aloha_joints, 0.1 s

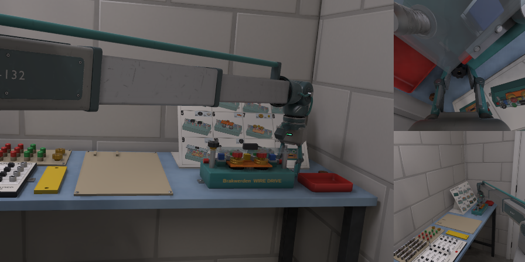R joints 53 87 278 278 0 -86 -10, 658 -813 15, 0 0 -100, 69 72 0, 37. Torso joints 679. Base. Camera -416 -306 331, 96 -20 -19, -19 -98 6
[0.929, 1.511, 0.278, 0.278, 0.003, -1.510, -0.167, 0.39, 0.679, 0.000, 0.000, 0.000]

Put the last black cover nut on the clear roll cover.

[0.929, 1.510, 0.278, 0.278, 0.003, -1.509, -0.167, 0.21, 0.679, 0.000, 0.000, 0.000]
